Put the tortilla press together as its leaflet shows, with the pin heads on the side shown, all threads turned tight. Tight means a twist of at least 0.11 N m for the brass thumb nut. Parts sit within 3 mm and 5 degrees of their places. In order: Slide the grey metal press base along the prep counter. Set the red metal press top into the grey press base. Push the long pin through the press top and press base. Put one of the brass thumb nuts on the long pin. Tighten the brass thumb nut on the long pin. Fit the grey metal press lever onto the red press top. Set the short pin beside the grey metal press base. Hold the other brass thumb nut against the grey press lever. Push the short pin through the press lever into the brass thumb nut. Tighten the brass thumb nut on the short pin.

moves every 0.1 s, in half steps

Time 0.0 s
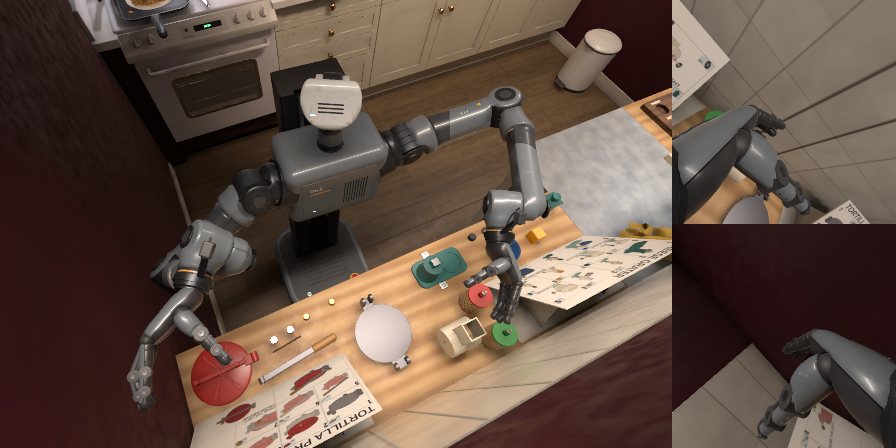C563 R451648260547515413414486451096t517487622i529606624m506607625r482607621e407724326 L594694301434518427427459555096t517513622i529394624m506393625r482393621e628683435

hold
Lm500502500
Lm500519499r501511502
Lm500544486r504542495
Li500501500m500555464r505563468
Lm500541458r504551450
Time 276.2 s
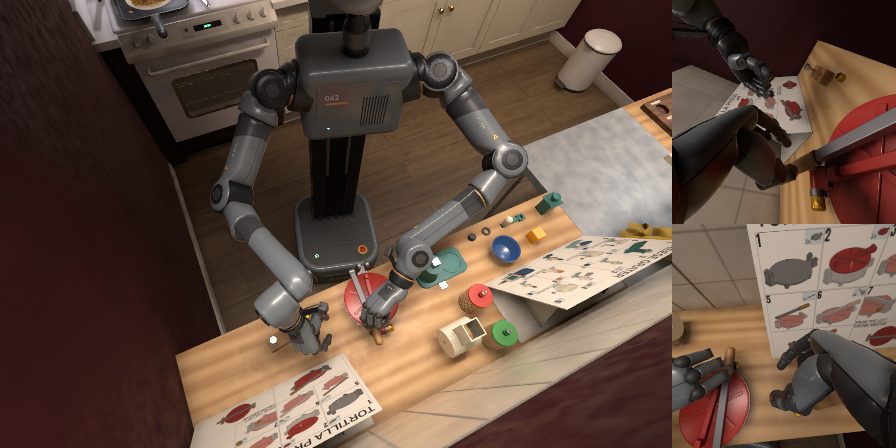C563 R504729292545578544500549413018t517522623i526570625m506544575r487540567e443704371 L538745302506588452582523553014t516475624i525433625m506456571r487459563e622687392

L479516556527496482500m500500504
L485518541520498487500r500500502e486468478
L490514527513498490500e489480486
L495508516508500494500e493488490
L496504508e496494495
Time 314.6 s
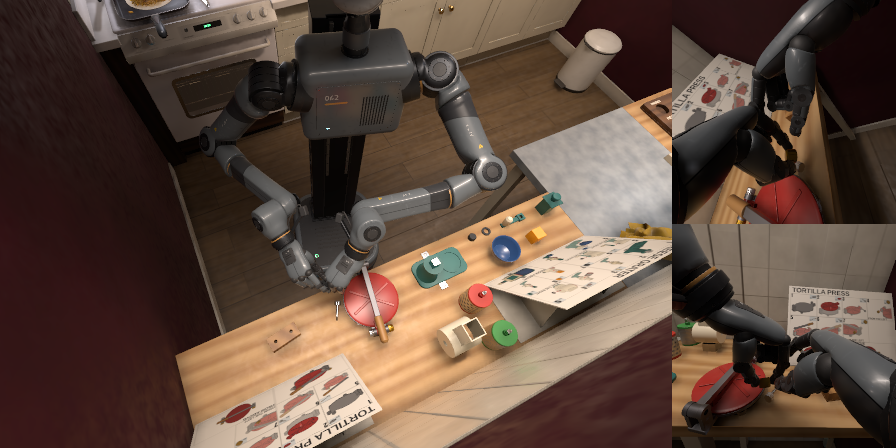C563 R502737328561577484511471405008t517542624i528591625m506544575r487541567e420723433 L512744326503600491564504577005t516470624i525440624m506455563r486457557e609694386

R488496494t500479500i498478499 Lt501491498i499509497
R475492486i498476498
R463488480t500488499i498478497
R455486476i498480497
R459484475i499491498 Lt503491498i499511496
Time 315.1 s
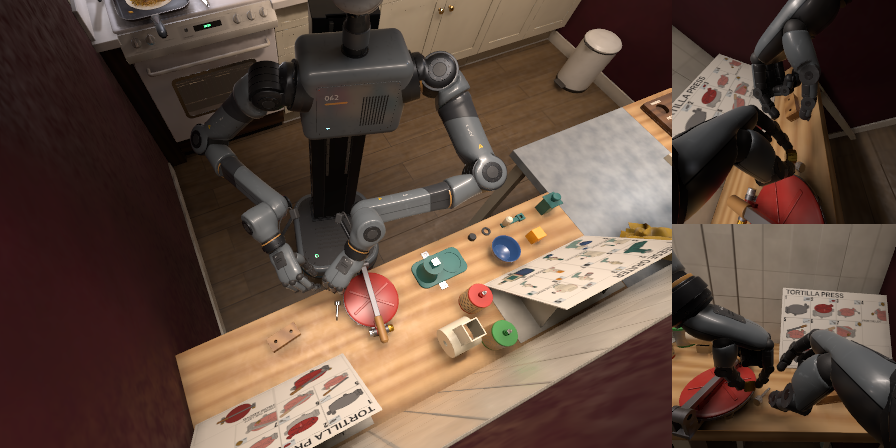C563 R495734324561577484511472405018t517520624i525564623m506544575r487541567e414717430 L512744326504600491564504577006t515470624i525441624m506455563r486457557e609694386

R470486480i501506502 Lt503494499i499507497
R480490487i501511502 Lt503496499i500504498m500500501r500501501
R490496493 Lm500501502r500501502
Li500504499m500501503
Ri500502500 Lt501495499r500501502
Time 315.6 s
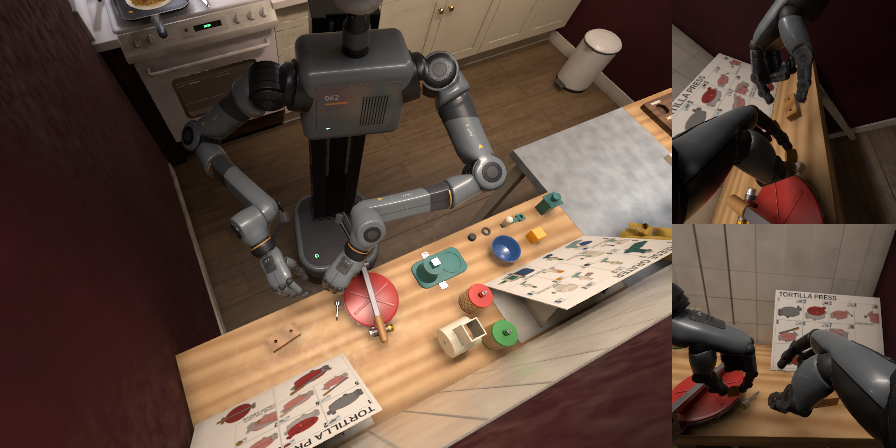C563 R491732321561577484512471405023t517518624i526573625m506544575r487541567e411714428 L512744326504600492564504577006t516471624i525440624m506455565r487458558e609694386

hold
L500498500503498500500
L505494504507494502500
L513490508512486506500
L527484512521474512500
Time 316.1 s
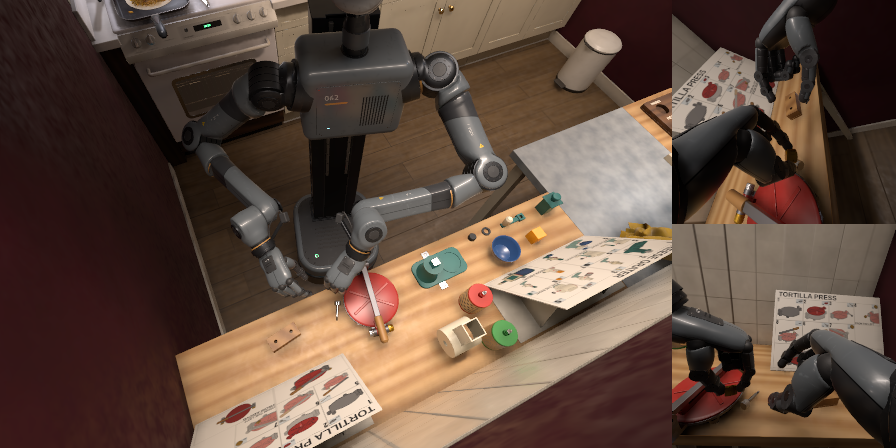C563 R491732321561577484512471405024t517518624i526574625m506544575r487541567e411714428 L513743327502600497560502580006t516470624i525440624m506456567r487459560e610694386

L536476515529464516500
L540478520533460518500
L541482522536458518500t500494499i499506498m500500501
L544486522536458518500i499507498m500500499r500500499
L544490522536458518500t500493498i499508497r500499498
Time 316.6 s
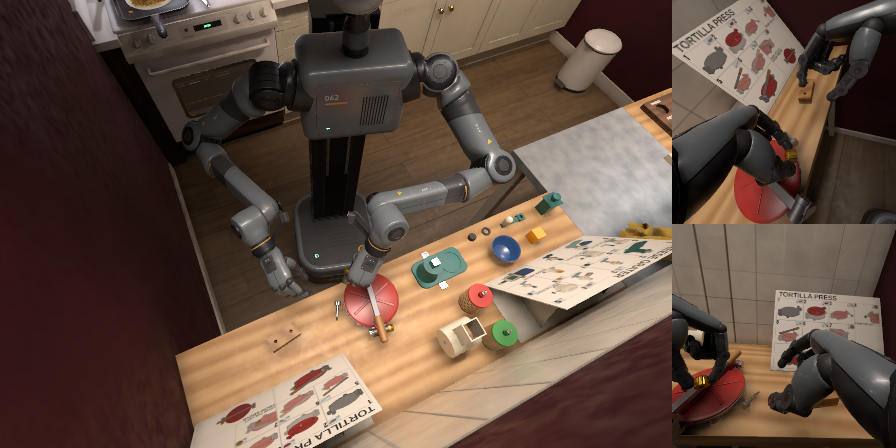C563 R491732321561577484512471405024t517518624i526574625m506544575r487541567e411714428 L523737333482595524528482594006t515470624i525440624m506456567r487459559e617695392

L544496522536456518500t501492498i499509497m500499498
L544500522536456518500t502491498i499510496m500499498r500499498e531504532
L542504523533460518500i499510496
L541508522532462516500
L541514522535460517500t503491498m500500499
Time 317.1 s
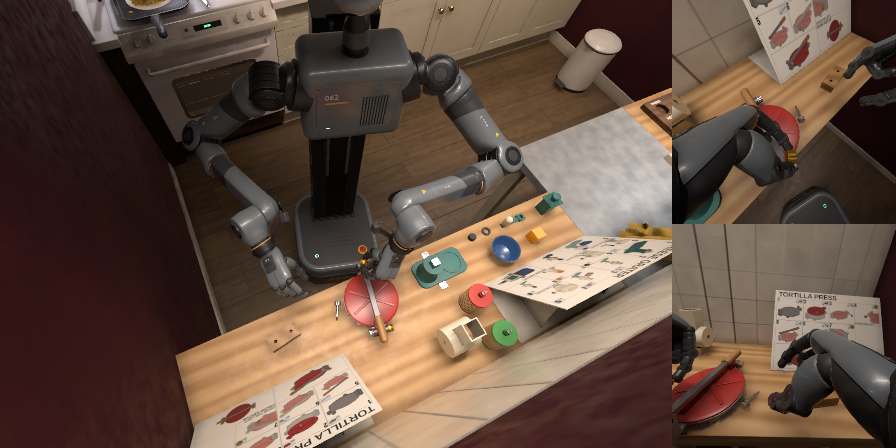C563 R491732321561577484512471405024t517518624i526574625m506544575r487541567e411714428 L533737339456581539499456590006t514470624i525441624m506455564r486457557e625697401

L542518523536458518500
L543522528536458518500
L543526528534458519500
L538532524530464517500t503493499i500506498
L529538518525470514500t503495499i500503499m500500501r500500501
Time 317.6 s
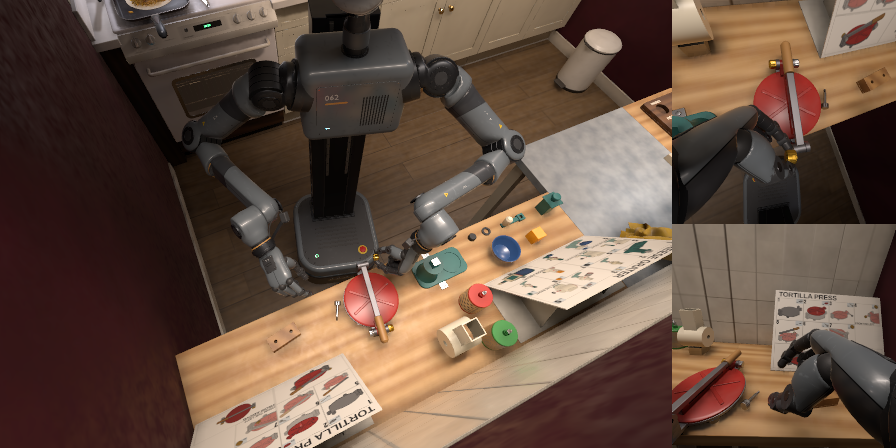C563 R491732321561577484512471405024t517518624i526574625m506544575r487541567e411714428 L543742346429558539477428566006t514470624i525441624m506455563r486457557e632701415

L516544511518482507500m500501502r500501502
L505546504507492502500t502495499m500501503
L498536501503498500500t501495499r500501502
L497522500
L499510498
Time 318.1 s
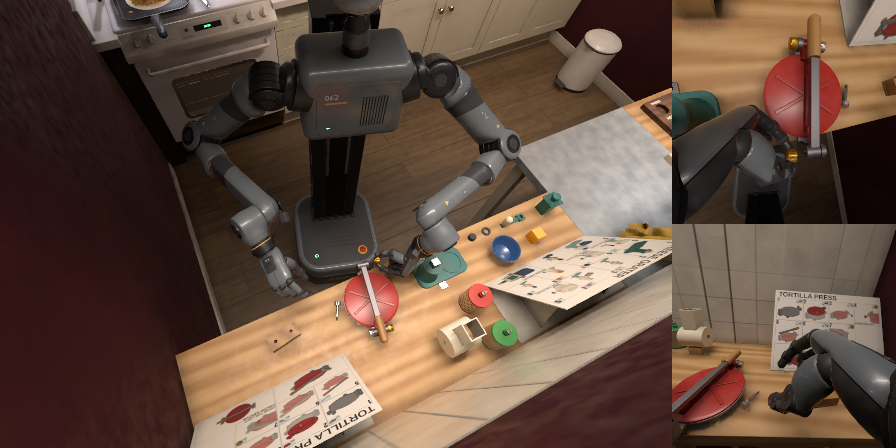C563 R491732321561577484512471405024t517518624i526574625m506544575r487541567e411714428 L546753348421550536474420554006t516470624i525440624m506456566r487459559e632705418

L500504500
hold
hold
hold
R504502502495494506500t500505500i500496500
R510506503489488516500
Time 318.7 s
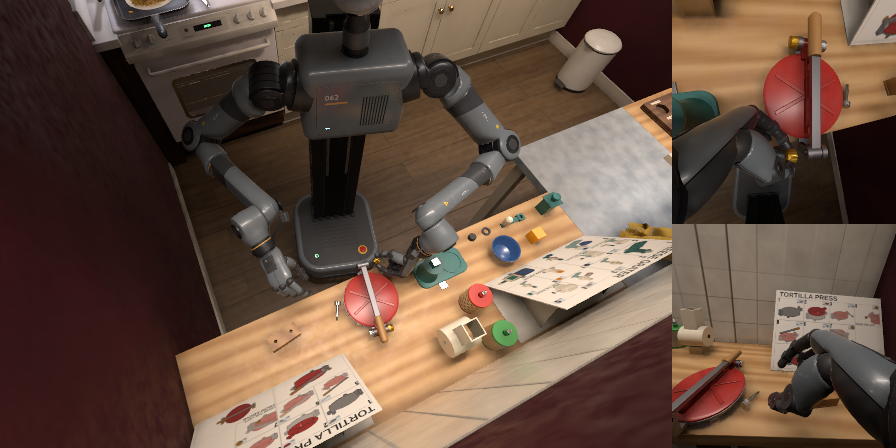C563 R491733321560578484514470406023t517519624i526573625m506544575r487541567e411713428 L546753348422550536474420554006t516470624i525440624m506456566r487459560e631705418

R516512505482482526500t500502500i500499500
R522518506476474535500t500505499i500496499m500500499r500500499
R528520507471470542500t500501500i500499500m500500501r500499500
R529522508469468543500t500503500i500498500m500499500
R527522510471468544500t500506499i499495499m500500498r500500498
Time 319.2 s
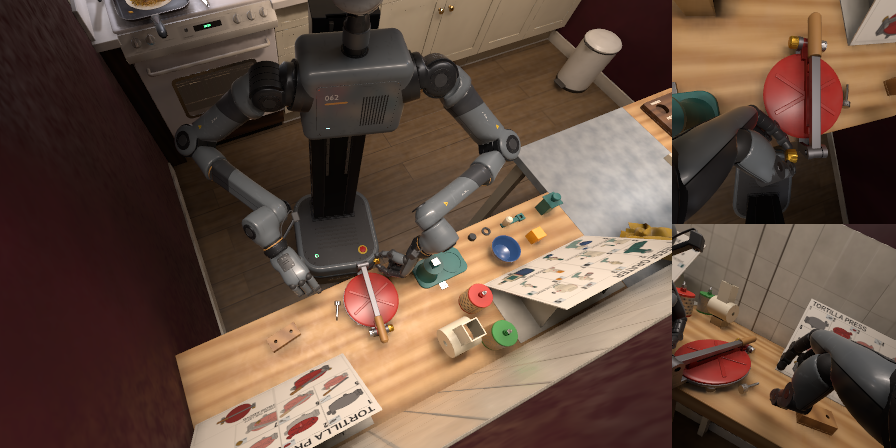C563 R496737322539589477542460418016t517524623i526569624m506544575r487540566e409709421 L546753348422551536474420554006t516470624i525440624m506456566r487459560e632705418

R527522510471468544500t500499500i500500501m500500501r500501500
R527522510469468543500i500502501m500500501r500500501
R528524511469468543500
R528524511469468543500
R527524510471468544500
